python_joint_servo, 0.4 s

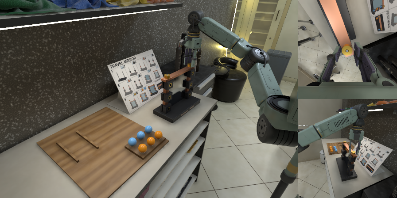R joints 65 112 -72 62 -77 115 -60, 718 -301 258, 0 0 -100, 89 -45 0, 38. Torso joints 618. Base. Camera 295 705 625, 50 -71 -50, -81 -59 1
arm.servo_j([1.141, 1.955, -1.253, 1.091, -1.352, 2.011, -1.041])
arm.gripper.move(0.038)
torso.move(0.618)
base.move(0.000, 0.000, 0.000)

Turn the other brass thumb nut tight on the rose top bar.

arm.servo_j([1.140, 1.956, -1.253, 1.080, -1.343, 2.016, -1.931])
